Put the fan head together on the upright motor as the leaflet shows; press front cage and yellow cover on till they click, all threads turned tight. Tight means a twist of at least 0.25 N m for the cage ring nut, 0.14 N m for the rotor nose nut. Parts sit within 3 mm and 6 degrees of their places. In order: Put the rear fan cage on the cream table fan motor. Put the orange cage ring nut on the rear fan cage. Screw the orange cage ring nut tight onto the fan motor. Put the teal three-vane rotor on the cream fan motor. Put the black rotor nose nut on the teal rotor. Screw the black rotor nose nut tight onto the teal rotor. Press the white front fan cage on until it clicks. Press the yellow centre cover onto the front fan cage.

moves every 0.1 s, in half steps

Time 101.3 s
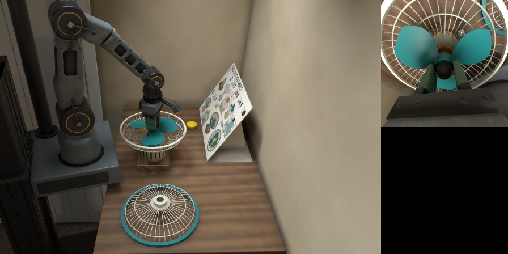C534 R473682517500600500485500401037e416575490

R500500500500394500500
R500500500500394500500
R500500500500394500500
R501500499500394500500
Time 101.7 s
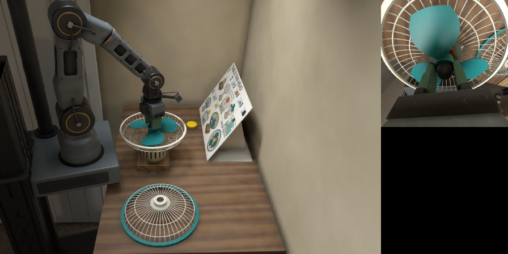C534 R473682517500600500561500421037e415575490

R501500499500394500500
R500500500500394500486
R500500500499394499500
R500500500499402499500
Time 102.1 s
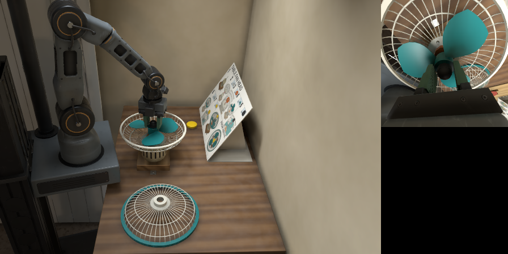C534 R473682517501600500599499489037e415575490

R500500500500440500500
hold
hold
R499500499500502500500
hold
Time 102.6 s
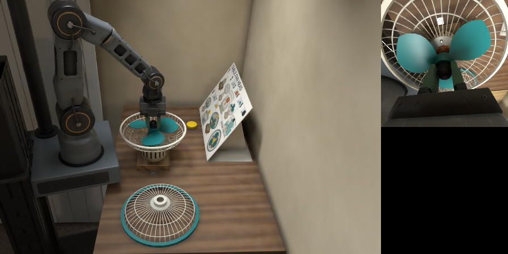C534 R473682517501600500600499506028e415575490

hold
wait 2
R499500499500546500500
R499500499500592500500
R499500499500606500500
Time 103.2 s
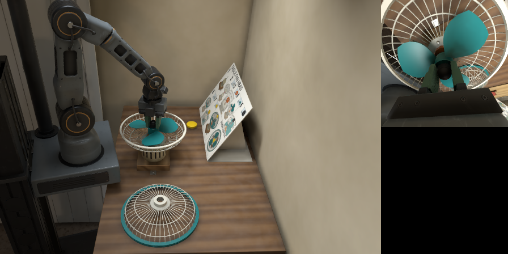C534 R473682517501600500596500472028e415575490

R500500500500602500500
R500500500500578500500
R500500500500550500500
R500500500500538500500
